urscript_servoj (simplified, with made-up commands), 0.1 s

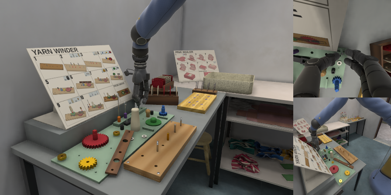R joints -43 136 -14 75 -27 39 -152, 730 -884 61, 5 -8 -100, -1 -100 8, 13, tips 0 -18 177, 15 17 178, -15 17 178. Torso joints 568. Base. Camera 320 -13 373, 38 -88 -29, -92 -39 0
servoj([-0.7564, 2.3754, -0.2382, 1.3138, -0.4713, 0.6811, -2.6463])
rq_move(234)
set_thumb([0.000, -0.018, 0.177])
set_index([0.015, 0.017, 0.178])
set_middle([-0.015, 0.017, 0.178])
set_torso([0.568])
set_base([0.000, 0.000, 0.0000])

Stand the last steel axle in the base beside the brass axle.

servoj([-0.7578, 2.3731, -0.2363, 1.3172, -0.4683, 0.6750, -2.6441])
set_thumb([0.000, -0.019, 0.176])
set_middle([-0.015, 0.017, 0.177])
set_base([0.000, 0.000, -0.0001])
